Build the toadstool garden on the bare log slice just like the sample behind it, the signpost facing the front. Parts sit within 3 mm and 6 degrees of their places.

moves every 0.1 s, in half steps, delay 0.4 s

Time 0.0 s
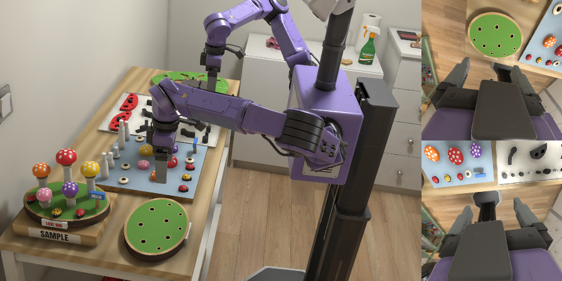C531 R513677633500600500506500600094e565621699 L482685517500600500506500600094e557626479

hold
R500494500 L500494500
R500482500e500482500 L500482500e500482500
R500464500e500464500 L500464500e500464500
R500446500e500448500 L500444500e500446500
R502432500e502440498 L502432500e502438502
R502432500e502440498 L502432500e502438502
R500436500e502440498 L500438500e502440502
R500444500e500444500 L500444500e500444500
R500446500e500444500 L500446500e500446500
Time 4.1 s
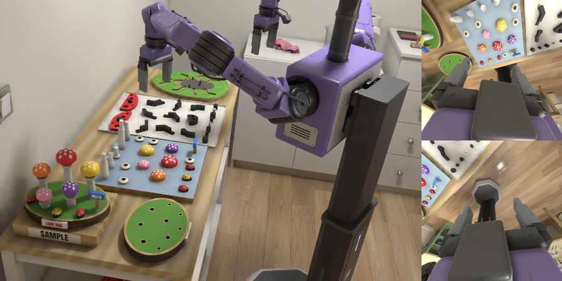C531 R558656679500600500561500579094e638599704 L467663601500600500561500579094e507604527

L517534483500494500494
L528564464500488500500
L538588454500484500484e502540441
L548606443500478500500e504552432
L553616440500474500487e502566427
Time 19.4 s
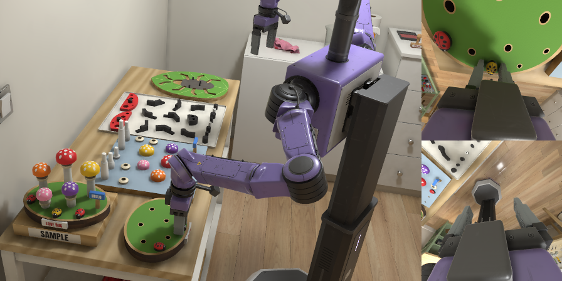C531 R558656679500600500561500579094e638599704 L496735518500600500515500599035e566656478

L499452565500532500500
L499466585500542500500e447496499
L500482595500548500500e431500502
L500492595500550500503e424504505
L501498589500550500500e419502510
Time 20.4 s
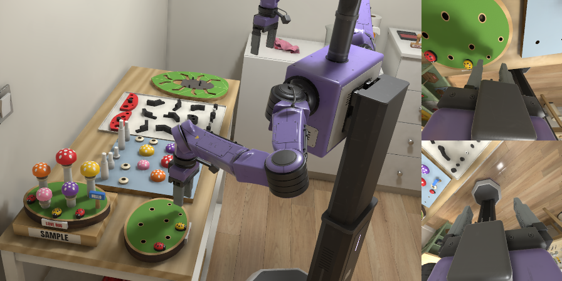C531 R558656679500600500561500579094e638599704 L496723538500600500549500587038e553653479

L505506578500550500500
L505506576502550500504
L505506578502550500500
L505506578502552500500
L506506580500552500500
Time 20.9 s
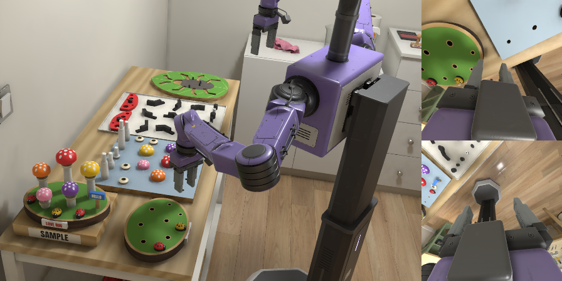C531 R558656679500600500561500579094e638599704 L496724554500600499577501564039e536652483

L508506585500552498500
L507506588500552498500
L508508595500550500503
L507508599500550500500
L509508601502546500500
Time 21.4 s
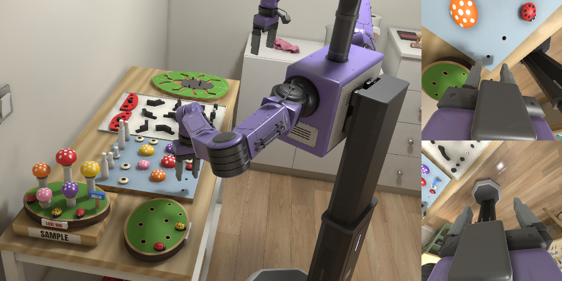C531 R558656679500600500561500579094e638599704 L497726570500600500594500533043e519650491

L509506591502538500500
L508504572502526500500
L504502545502514500500
hold
hold
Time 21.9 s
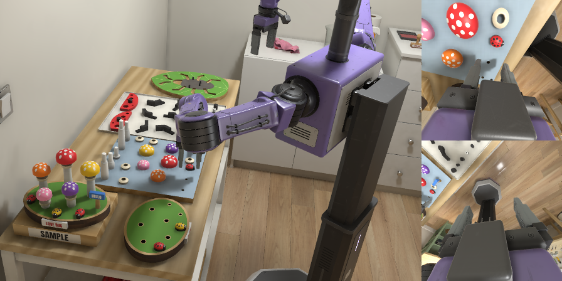C531 R558656679500600500561500579094e638599704 L499727588500600499600500499046e502646509

hold
L500500500500500500500
hold
hold
L500512498
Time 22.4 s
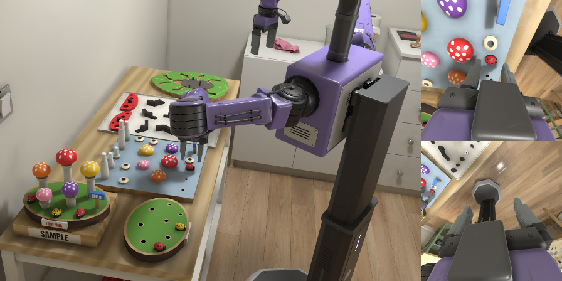C531 R558656679500600500561500579094e638599704 L500728598500600500599500487046e496644519

L498524498
L498538498e495516507
L498546500e498520510
L500542500
L500534500
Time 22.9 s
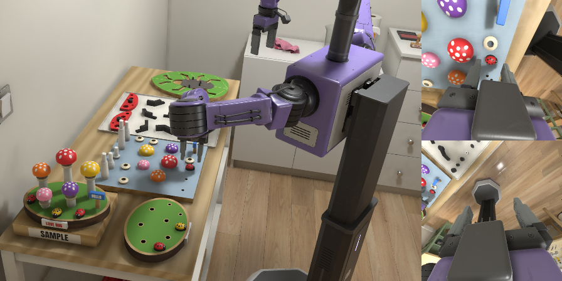C531 R558656679500600500561500579094e638599704 L500728598500600500599500487046e496644519

L500520500
hold
hold
L500500500500500500460
L500500500500500500460
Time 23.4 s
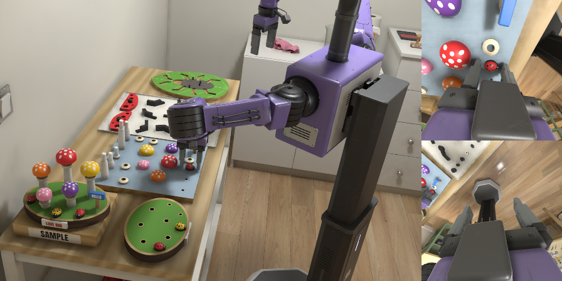C531 R558656679500600500561500579094e638599704 L499736598500600500599500487046e495648521

L500500500500500500464
hold
L500496500
L500480500
L500460498
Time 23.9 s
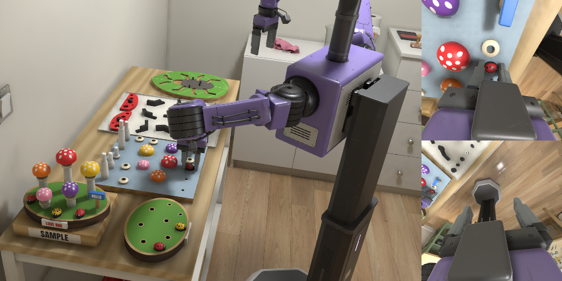C531 R558656679500600500561500579094e638599704 L499737598500600500599500487032e495648521

L500442490
L499434473
L496440440
L494454408
L493476377
L492494361498502500500
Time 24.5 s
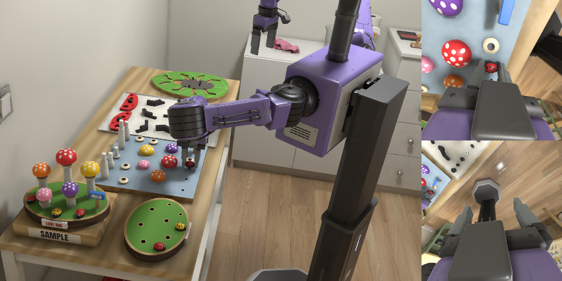C531 R558656679500600500561500579094e638599704 L499733597500600500599500487032e496646520

L491508350
L492514348
L492518348e658528408
L491518350
L491520352
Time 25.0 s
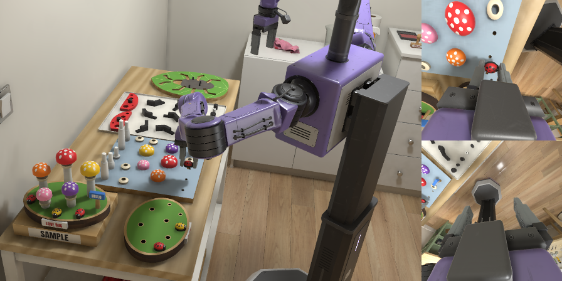C531 R558656679500600500561500579094e638599704 L498724580500600501599500487032e510648499

L492520361
L493518385
L495512414
L496508451
hold
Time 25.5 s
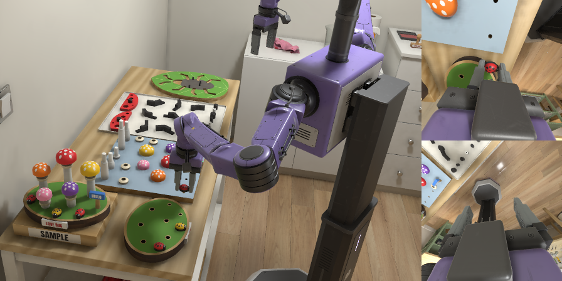C531 R558656679500600500561500579094e638599704 L496727551500600501599500486032e540654481

hold
L500500498
hold
hold
L502508500
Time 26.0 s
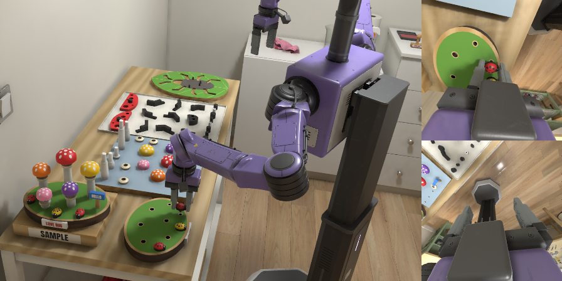C531 R558656679500600500561500579094e638599704 L495729534500600500599500486032e555655479

L502514502
L502520502
L500520500
L500522500
L500522500
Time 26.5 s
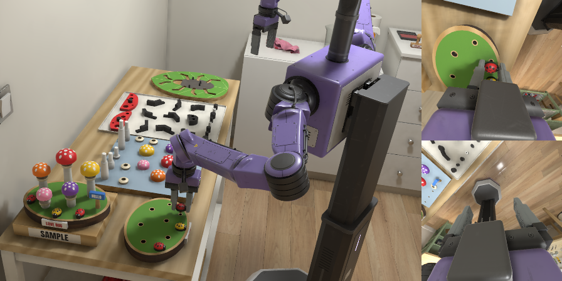C531 R558656679500600500561500579094e638599704 L495730534500600500599500486032e555655478

L500516500
hold
L500502500
hold
hold
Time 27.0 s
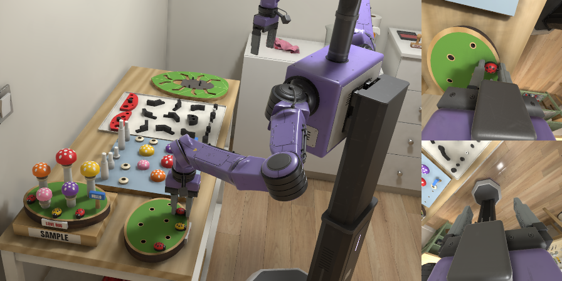C531 R558656679500600500561500579094e638599704 L495734534500600499599500486032e554655479

L500500500500500500511
hold
hold
L500500500
L500490500
L500472500
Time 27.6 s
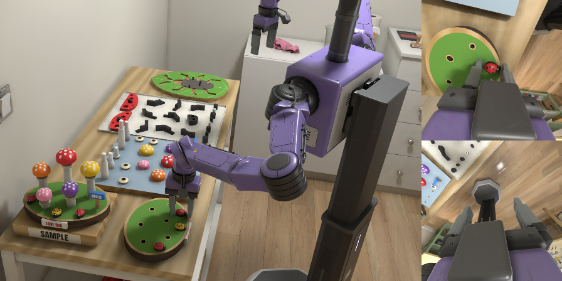C531 R558656679500600500561500579094e638599704 L495735534500600500599500486043e553655479

L495452507500496500500
L488434520500488500500
L472430542500478500500
L456432569500468500500
L442442589500460500497
L434452598500454500500
L434460598502452500500
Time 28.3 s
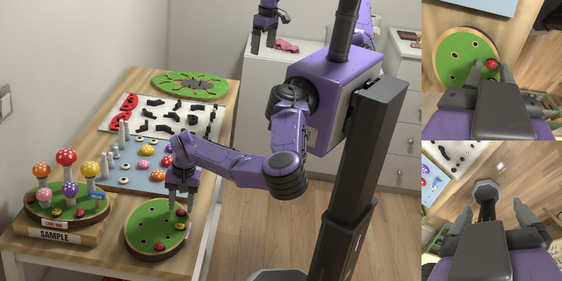C531 R558656679500600500561500579094e638599704 L495729535500600500599500488043e554654479

L437466595502450500500
L442470591502450500497
L442474587500450500500
L445476586500450502500
L445478584500450502500
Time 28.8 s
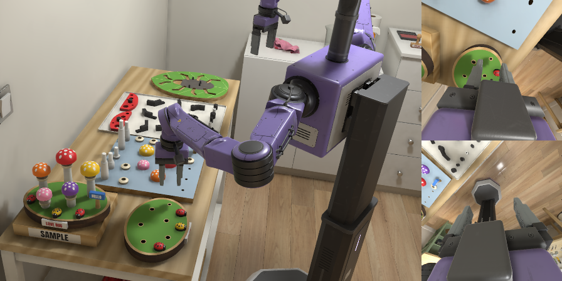C531 R558656679500600500561500579094e638599704 L484717551500600499599500514040e533651484

L445478582502452502497
L448478580502452500500
L448478580502452500500
L448478580502450500500
L445478582500450500497
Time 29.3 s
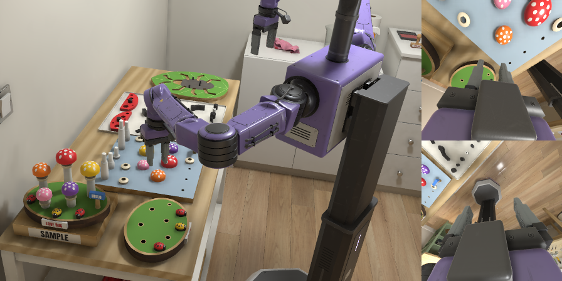C531 R558656679500600500561500579094e638599704 L472712568500600499588500547037e513647496

L445478584500450502500
L442478587500452502500
L442480591502452502500
L437484595502452500497
L434488600502450500500
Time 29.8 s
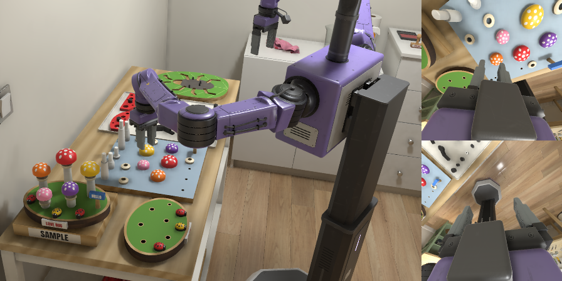C531 R558656679500600500561500579094e638599704 L462708585501600500567500574031e501644511

L429494605500452500500e471494631
L429502607500456502500e481504635
L437510597500466502500
L451512575502476502500
L467512547502486502500
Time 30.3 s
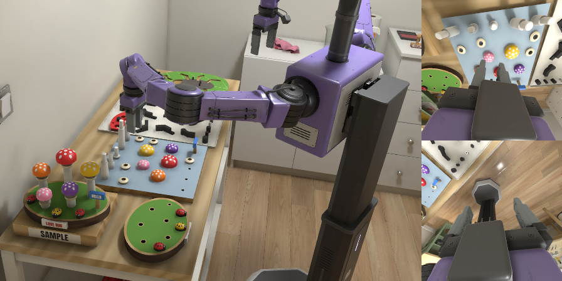C531 R558656679500600500561500579094e638599704 L450704603501600500538500592028e492639532

L484508524
hold
hold
hold
L500500500500500500500
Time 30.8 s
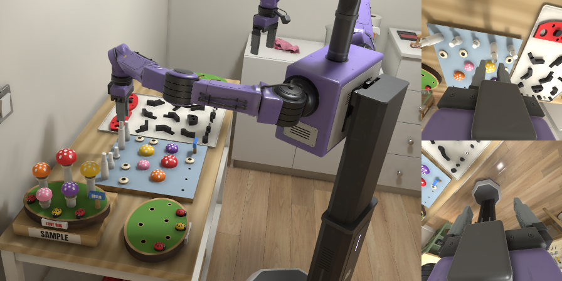C531 R558656679500600500561500579094e638599704 L438705621501600500515500599028e489641556

hold
hold
L498510498
L496522497
L496538497
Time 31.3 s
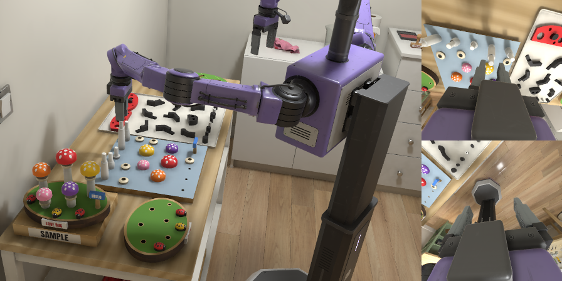C531 R558656679500600500561500579094e638599704 L437706622500600500514500599028e490641557

L498546498
L500544500
L500534500
L500520500
hold
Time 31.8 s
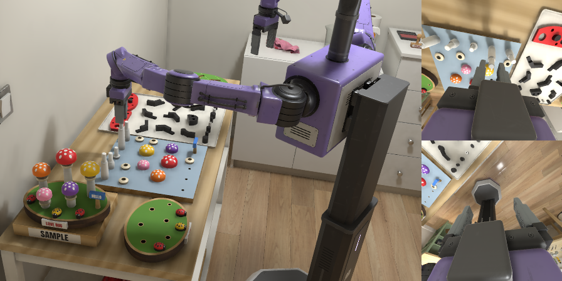C531 R558656679500600500561500579094e638599704 L437709622500600500514500599028e489642558

hold
L500500500500500500472
hold
L500500500
hold
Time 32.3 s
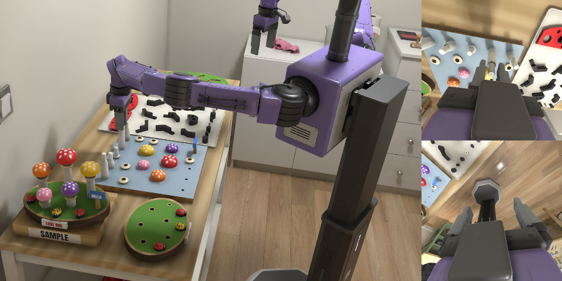C531 R558656679500600500561500579094e638599704 L437715622500600500514500599028e489644558

L500498500
L500482500
L500462498e499488492
L503442492e499480482
L510432479e500472464
L518434454e501470433
L527444424e505472401
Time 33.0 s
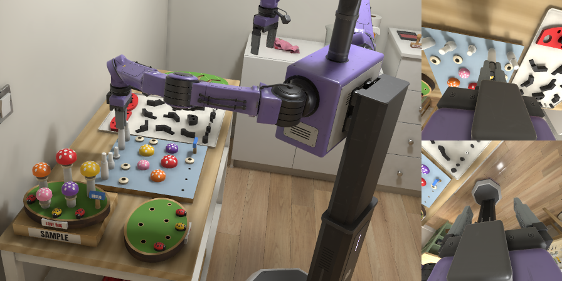C531 R558656679500600500561500579094e638599704 L437715622500600500514500599013e489644558

L536462395e512480374
L542474375e520490363
L546488364
L547496360
L547502360
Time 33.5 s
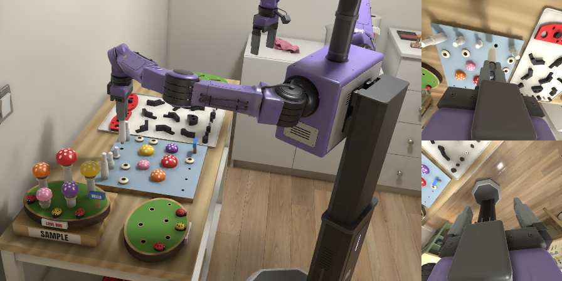C531 R558656679500600500561500579094e638599704 L439703616500600500514500599013e489639549

L545506360
L544508362
L543510359
L543510359
L543512359
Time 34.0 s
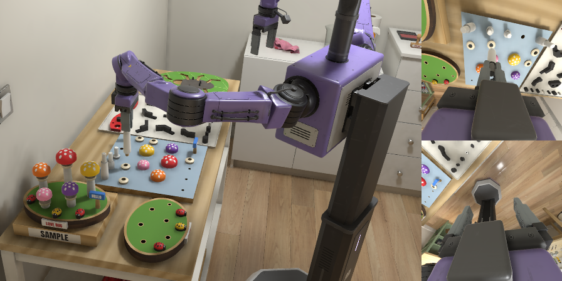C531 R558656679500600500561500579094e638599704 L447700590499600500514500599013e495639521

L541516359
L541518359e601540420
L539518359e603536431
L539520359e603538443
L536518362e600534452
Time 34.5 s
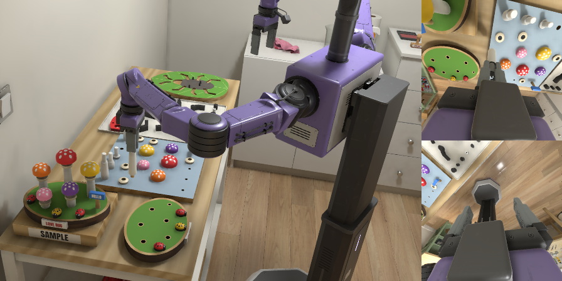C531 R558656679500600500561500579094e638599704 L455701563500600501514499599013e511646499

L534518372e592532463
L528516397e573524474
L521512425
L511506457
L506504479
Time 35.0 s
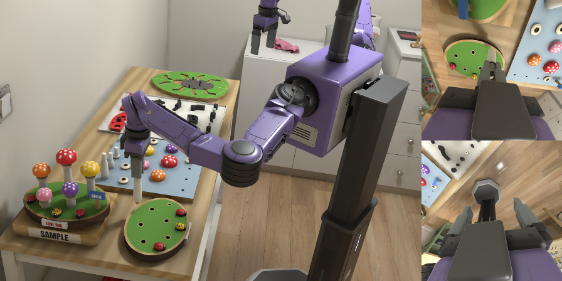C531 R558656679500600500561500579094e638599704 L463705535500600501514499599013e531654485

hold
L500500498
hold
hold
L500508502
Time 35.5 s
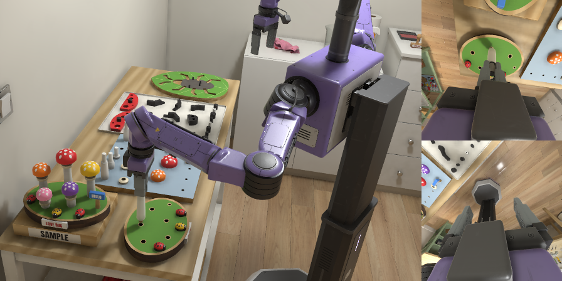C531 R558656679500600500561500579094e638599704 L467707520500600500515500599013e541657481

L500514502
L500520502
L500522500
L500522500
L500522500
L500516500
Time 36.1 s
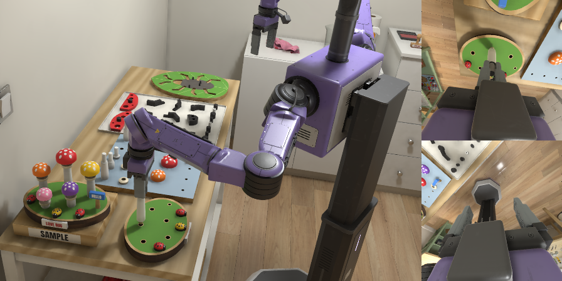C531 R558656679500600500561500579094e638599704 L467708520500600500514500599013e541657481

hold
hold
hold
L500502500500500500511
hold
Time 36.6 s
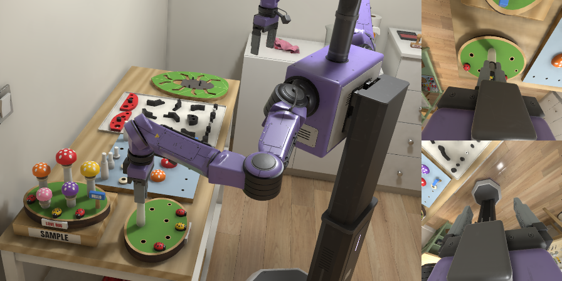C531 R558656679500600500561500579094e638599704 L467713520500600500514500599013e541658482

hold
hold
L502490500
L502472500
L500452502
L495432507
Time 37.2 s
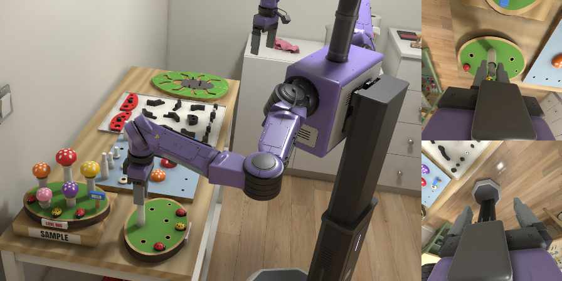C531 R558656679500600500561500579094e638599704 L467713520500600500514500599024e542658482

L486430522
L472440544
L456460569
L439482593
L428500609
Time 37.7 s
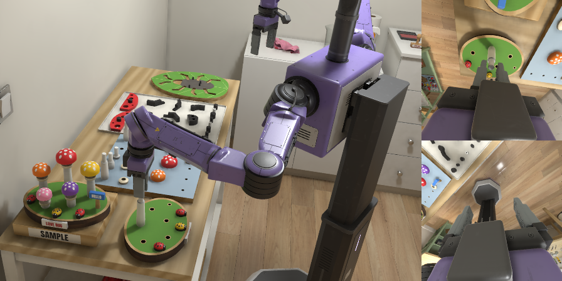C531 R558656679500600500561500579094e638599704 L467705520500600500514500599024e541657481

L425514617
L423524619500500502503
L425530619
L425532617
L425534617
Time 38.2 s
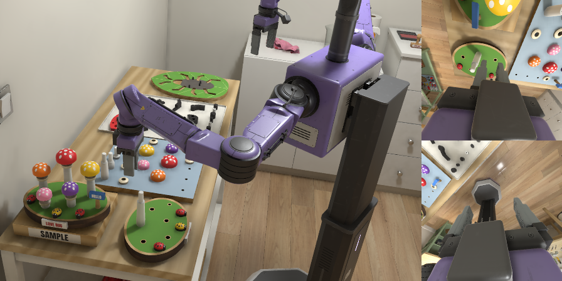C531 R558656679500600500561500579094e638599704 L457699536501600500514500599024e527651487

L426536613
L428534609
L439530593
L453524573
L467516547
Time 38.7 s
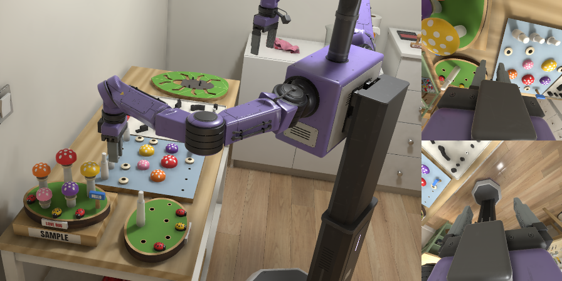C531 R558656679500600500561500579094e638599704 L442705559501600499514501599027e507645503

hold
hold
hold
L500500500
hold
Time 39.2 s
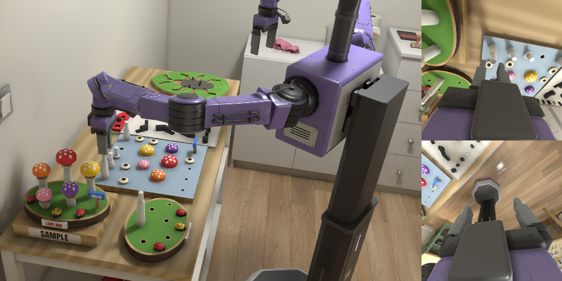C531 R558656679500600500561500579094e638599704 L431710575500600499515501599027e495642522

L500502500
L500512500
L500524498
L500538498
L498546498
L498544500
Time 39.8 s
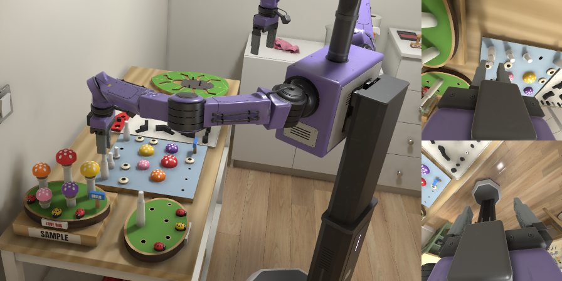C531 R558656679500600500561500579094e638599704 L431711576500600500514500599027e495642523

L500534500
L502520500
hold
L500502500
L500500500500498500473
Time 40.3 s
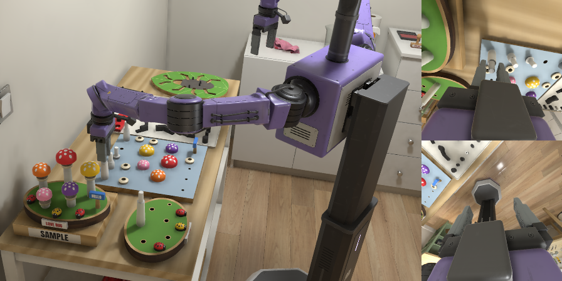C531 R558656679500600500561500579094e638599704 L430718576500600500514500599027e494644524

hold
hold
hold
L500496500
L500482500
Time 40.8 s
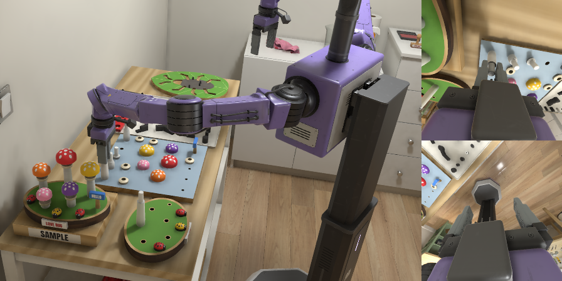C531 R558656679500600500561500579094e638599704 L430720576500600500514500599013e494645524

L500464498
L505446495
L514436488
L535440472
L557450453
L579470432
